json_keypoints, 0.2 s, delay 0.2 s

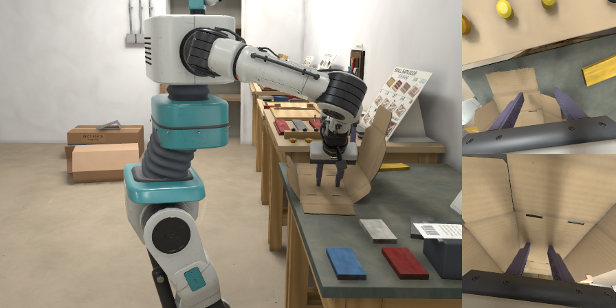R 465 -34 799, 22 58 -78, -94 35 0, 46. L 593 150 825, -10 -23 -97, 94 -35 -1, 80. Base. Camera -198 -1328 1225, 26 94 -23, 96 -26 0
{"right": {"points": [438.4, -104.1, 893.1, 496.0, -45.7, 799.6, 434.4, -22.3, 799.4]}, "left": {"points": [604.7, 176.6, 941.1, 640.1, 131.9, 824.2, 546.6, 167.1, 825.2]}, "base": [0.0, 0.0, 0.000]}

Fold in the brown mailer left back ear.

{"right": {"points": [436.3, -103.0, 881.9, 492.7, -45.9, 786.6, 430.5, -22.7, 786.9]}, "left": {"points": [595.6, 155.3, 921.8, 630.9, 108.4, 805.8, 537.5, 143.6, 806.2]}, "base": [0.0, 0.1, 0.000]}
